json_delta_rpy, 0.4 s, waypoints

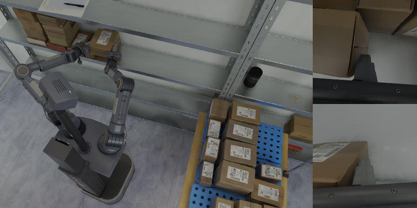R 700 123 1171, 95 32 4, 32 -95 1, 0. L 643 306 1175, 94 -3 -34, 1 100 -6, 0. Base. Camera -363 -629 2583, 45 17 -87, 39 -92 2

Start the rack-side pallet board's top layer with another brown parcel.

{"right": {"position": {"x": -96.3, "y": 2.1, "z": 5.7}, "rotation": {"roll": 0.1, "pitch": -0.2, "yaw": 1.0}}, "left": {"position": {"x": -88.1, "y": -27.3, "z": 5.7}, "rotation": {"roll": -0.8, "pitch": -0.5, "yaw": -2.6}}, "base": {"forward": -0.1, "left": 0.6, "turn_left": 0.1}}
